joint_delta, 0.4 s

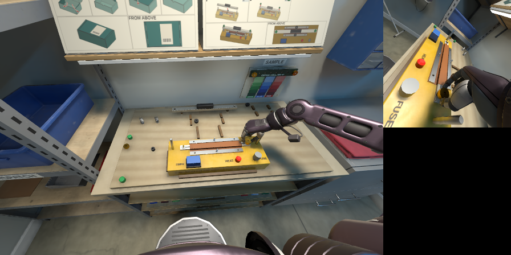R joints 102 77 -114 107 119 -52 -55, 422 -264 106, 0 0 -100, 33 94 0, 10, tips 8 24 104, 17 54 105, 6 38 58, -9 35 52, -18 34 47. Torso joints 684. Base. Camera 129 -8 542, 66 -4 -75, -7 -100 0

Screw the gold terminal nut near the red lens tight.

R500500500500499500501502t507496500i495504500m500500499r500500500l500500500 B500500500
